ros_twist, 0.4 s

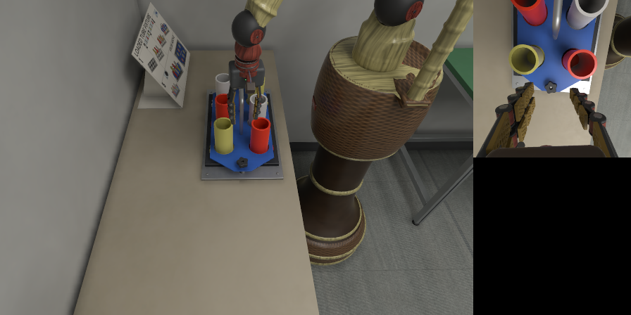R 475 200 246, 1 -2 -100, -99 -14 -1, 59. Base. Camera 507 909 895, -1 -64 -77, -100 1 1

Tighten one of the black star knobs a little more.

twist: {linear: {x: 0.002, y: 0.087, z: -0.213}, angular: {x: 0.00, y: 0.00, z: 0.75}}
gripper: {position: 0.059}
cmd_vel: {linear: {x: 0.000, y: 0.000}, angular: {z: 0.000}}
